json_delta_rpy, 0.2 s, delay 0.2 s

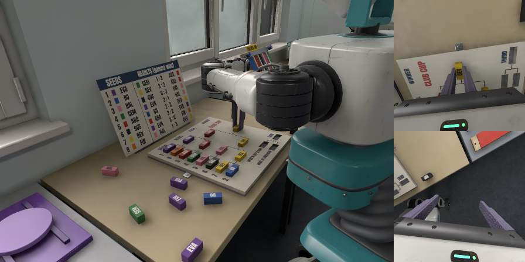R 340 -419 175, 0 0 -100, -19 -98 0, 128. L 543 -48 31, 0 0 -100, -90 -43 0, 20. Base. Camera -248 570 488, 80 -42 -43, -48 -88 -4

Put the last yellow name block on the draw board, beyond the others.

{"left": {"position": {"x": -0.1, "y": 0.0, "z": -0.5}, "grip": 0.27}}
